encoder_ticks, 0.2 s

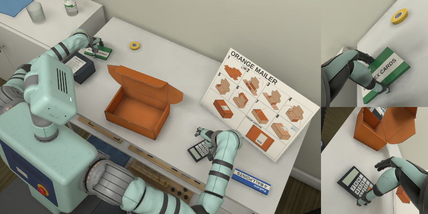R joints 26 59 -2 97 119 -97 -22, 484 -342 821, 1 1 -100, 38 92 2, 81, tips 13 -10 103, 17 89 104, 3 89 105. L joints 46 48 -20 72 54 -72 52, 653 401 763, 1 1 -100, -97 -26 -2, 72, tips 13 0 105, 18 -83 106, 3 -84 105. Torso joints 178. Base. Camera -102 -537 1989, 45 32 -84, 58 -81 0
2344,2717,2025,3151,3407,947,1798,81,13,-10,103,17,89,104,3,89,105,2568,2593,1821,2865,2665,1224,2634,72,13,0,105,18,-83,106,3,-84,105,178,0,0,2048

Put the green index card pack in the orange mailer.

2344,2717,2025,3152,3408,947,1798,81,13,-10,104,17,89,104,3,90,105,2568,2592,1821,2864,2664,1225,2634,57,14,-14,106,17,-72,108,3,-78,106,178,0,0,2048
